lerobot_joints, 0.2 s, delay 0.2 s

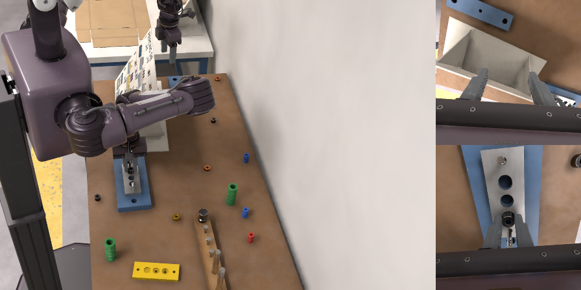R joints 94 0 -125 119 -57 -13 129, 255 -2 62, 0 0 -100, -96 27 0, 19. L joints 128 42 -126 99 -77 26 141, 502 248 302, 0 0 -100, 0 -100 0, 62. Torso joints 851. Base. Camera -149 -1166 1401, 38 60 -70, 88 -46 8
{"right_j1.pos": 94.2, "right_j2.pos": 0.4, "right_j3.pos": -125.2, "right_j4.pos": 118.7, "right_j5.pos": -56.5, "right_j6.pos": -12.7, "right_j7.pos": 129.1, "right_grip.pos": 17, "left_j1.pos": 128.5, "left_j2.pos": 41.8, "left_j3.pos": -126.3, "left_j4.pos": 99.0, "left_j5.pos": -77.2, "left_j6.pos": 25.8, "left_j7.pos": 140.9, "left_grip.pos": 56, "t1.pos": 851.5, "forward.pos": 0.0, "left.pos": 0.0, "turn_left.pos": 0.0}

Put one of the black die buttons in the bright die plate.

{"right_j1.pos": 94.1, "right_j2.pos": -0.2, "right_j3.pos": -126.2, "right_j4.pos": 118.1, "right_j5.pos": -55.4, "right_j6.pos": -12.9, "right_j7.pos": 128.9, "right_grip.pos": 0, "left_j1.pos": 128.5, "left_j2.pos": 41.8, "left_j3.pos": -126.3, "left_j4.pos": 98.9, "left_j5.pos": -77.2, "left_j6.pos": 25.9, "left_j7.pos": 140.9, "left_grip.pos": 56, "t1.pos": 851.2, "forward.pos": 0.1, "left.pos": 0.0, "turn_left.pos": 0.0}
